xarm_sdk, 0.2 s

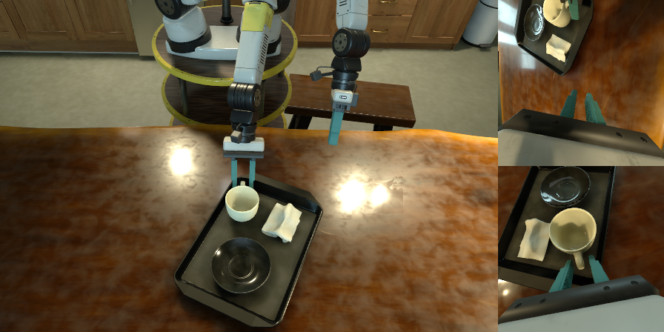R 700 83 40, 46 -1 -89, -2 -100 1, 36. L 607 339 145, 46 -8 -88, -87 16 -47, 21. Camera 1364 93 874, -67 1 -75, -1 100 1
right.set_servo_cartesian([700.3, 83.3, 39.9, 179.6, -27.4, -0.7])
right.set_gripper_position(275)
left.set_servo_cartesian([606.6, 339.1, 144.9, -152.2, -0.1, -100.2])
left.set_gripper_position(159)

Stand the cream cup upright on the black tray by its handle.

right.set_servo_cartesian([699.5, 82.9, 41.0, 179.6, -27.4, -0.7])
left.set_servo_cartesian([606.4, 339.3, 145.0, -152.2, 0.0, -100.2])
